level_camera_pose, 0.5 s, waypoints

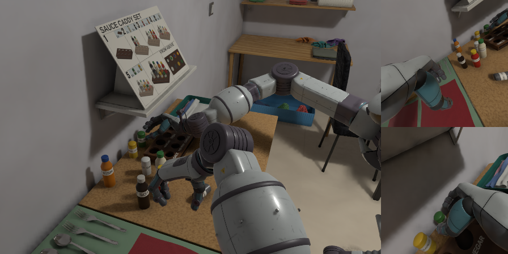R -190 696 1059, -87 46 -17, -20 -1 98, 56, tips 21 20 153, 30 96 155, 5 96 154. L -27 556 522, 0 100 0, 94 0 -35, 61, tips 21 -17 153, 30 -99 155, 6 -99 155. Base. Camera 768, 0 53 85, 100 0 0
R453674515413546483480499598056t500500500i500500500m500500500 L493639380500600500594500465061t500500500i500500500m500500500 B500500500

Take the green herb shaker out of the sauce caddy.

R446678514413546483480500598056
